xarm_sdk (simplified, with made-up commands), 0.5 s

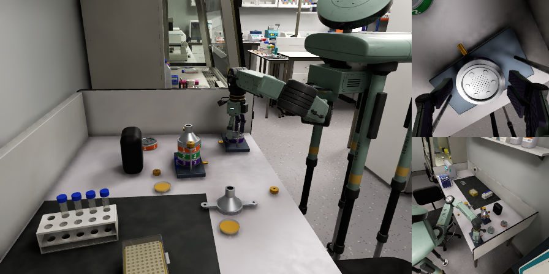R 524 -132 855, 0 0 -100, -71 -71 0, 89. Base. Camera 957 966 1312, -25 -89 -38, -97 26 1
arm.set_servo_cartesian([523.8, -131.6, 855.0, 179.9, -0.2, -44.8])
arm.set_gripper_position(629)
base.move(0.0, 0.0, 0.0)

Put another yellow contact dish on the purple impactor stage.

arm.set_servo_cartesian([569.2, -93.9, 941.6, 180.0, -0.2, -44.8])
arm.set_gripper_position(487)
base.move(-0.1, -0.1, 0.0)
